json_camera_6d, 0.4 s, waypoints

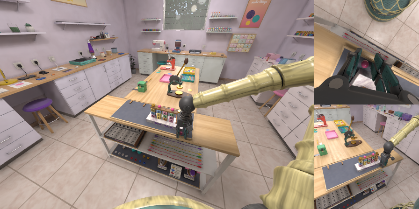R 155 186 667, 0 81 58, -99 -6 10, 37. Base. Head -12 36. Camera 578, 0 -81 -59
{"arm": {"position": [0.155, 0.186, 0.667], "rotation": [-0.114, 0.581, -0.806, -0.993, -0.063, 0.095], "gripper": 0.037}, "base": [0.000, 0.000, 0.000], "head": [-0.209, 0.627]}

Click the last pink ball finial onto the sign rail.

{"arm": {"position": [0.155, 0.188, 0.670], "rotation": [-0.114, 0.582, -0.805, -0.993, -0.064, 0.095], "gripper": 0.000}, "base": [0.000, 0.000, 0.000], "head": [-0.203, 0.627]}
